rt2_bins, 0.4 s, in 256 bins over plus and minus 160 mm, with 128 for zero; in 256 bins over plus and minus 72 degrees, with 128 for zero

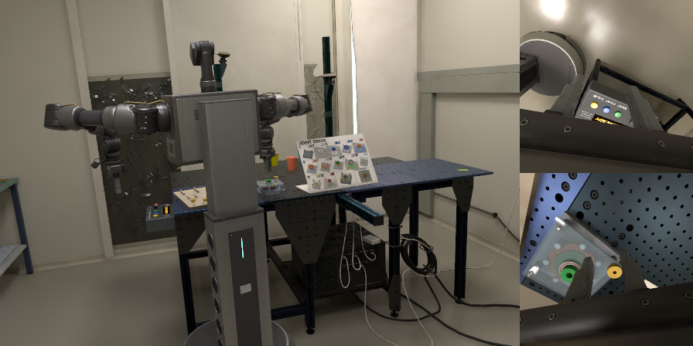R 467 -453 109, 0 0 -100, 65 -76 0, 36. L 405 362 149, -1 -1 -100, 100 0 -1, 60. Base. Camera -1588 568 574, 89 -42 -20, -44 -90 -7

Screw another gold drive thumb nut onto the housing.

0 185 190 128 128 128 164 173 128 128 128 128 128 128 117 128 128 128
